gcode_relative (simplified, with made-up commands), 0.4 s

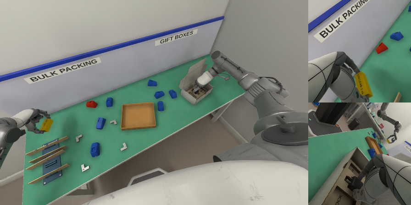R 601 -492 37, 25 13 -96, -32 94 4, 14, tips 15 30 134, 17 73 135, 7 48 68, -11 47 60. L 563 423 126, 8 -2 -100, -97 24 -8, 40, tips 12 -11 134, 17 -86 135, 7 -48 68, -11 -47 60. Base. Head -18 54. Camera 124 -23 700, 56 -18 -81, -30 -95 0

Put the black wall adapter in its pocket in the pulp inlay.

T1 G91 G1 X0.3 Y0.2 Z-0.3 A-0.1 B0.2 C0.1 S14.0
T1 M100 (thumb) -1.0 -18.0 4.4
T1 M100 (index) -2.0 16.7 5.0
T2 G91 G1 X0.0 Y0.0 Z0.0 A0.0 B0.0 C0.0 S24.8
